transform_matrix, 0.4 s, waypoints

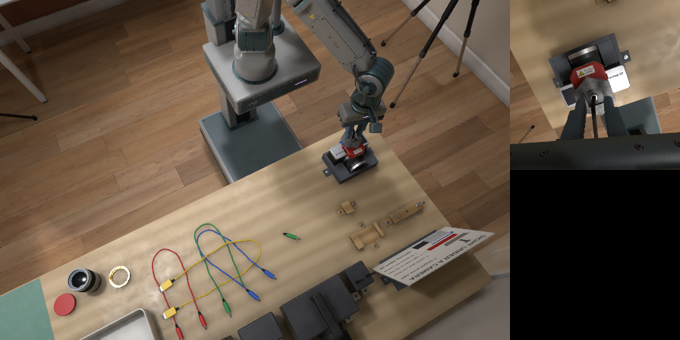R 505 90 991, 8 -1 -100, -27 -96 -1, 22. Base. Camera 820 -374 1841, -37 17 -91, 46 89 -2
matrix: 0.960 -0.268 0.076 0.505 -0.268 -0.963 -0.012 0.090 0.077 -0.009 -0.997 0.991; gripper: 0.022
base: 0.000 0.000 0.000

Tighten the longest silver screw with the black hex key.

matrix: 0.960 -0.269 0.076 0.505 -0.269 -0.963 -0.012 0.090 0.077 -0.009 -0.997 0.991; gripper: 0.000
